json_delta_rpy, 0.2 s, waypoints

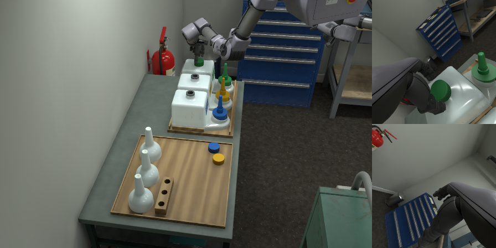R 309 -300 329, 56 -32 -77, 83 26 49, 96, tips 15 -12 123, 26 105 124, 5 106 125, -16 106 122, -40 102 103. L 525 302 214, 1 0 -100, -77 63 -1, 65, tips 15 -7 124, 24 -87 126, 5 -87 125, -11 -40 66, -27 -38 59. Base. Camera -1146 997 1234, 73 -27 -63, -36 -93 -1

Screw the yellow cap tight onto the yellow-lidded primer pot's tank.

{"right": {"position": {"x": -0.1, "y": 0.0, "z": 0.0}, "thumb": {"thumb_x": 0.0, "thumb_y": 0.1, "thumb_z": 0.0}, "index": {"index_x": 0.0, "index_y": -0.1, "index_z": 0.0}, "ring": {"ring_x": 0.0, "ring_y": -0.1, "ring_z": 0.0}}, "left": {"position": {"x": -16.6, "y": 4.2, "z": 43.0}, "rotation": {"roll": 0.0, "pitch": 0.0, "yaw": 4.0}, "grip": 0.70, "thumb": {"thumb_x": 0.1, "thumb_y": 0.9, "thumb_z": 0.0}, "index": {"index_x": -0.1, "index_y": -0.7, "index_z": 0.0}, "middle": {"middle_x": 0.0, "middle_y": -0.7, "middle_z": 0.0}, "ring": {"ring_x": -0.2, "ring_y": -0.2, "ring_z": -0.1}, "little": {"little_x": -0.3, "little_y": 0.1, "little_z": 0.1}}, "base": {"forward": -0.1, "left": -0.2, "turn_left": 0.0}}
